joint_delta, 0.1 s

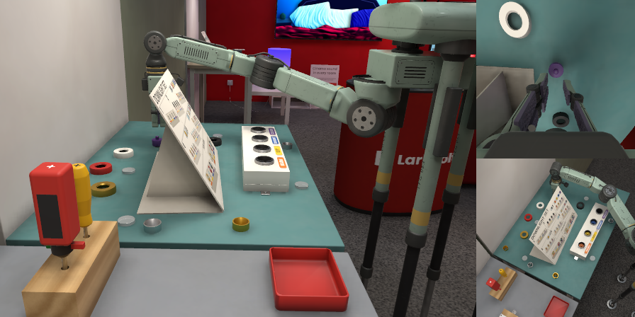R joints 40 104 -84 50 98 -104 3, 862 -164 92, -1 1 -100, 14 -99 -1, 27. Torso joints 605. Base. Camera 613 1077 413, -1 -94 -34, -100 0 3

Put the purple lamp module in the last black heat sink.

R494499499495494506497500 B500500500
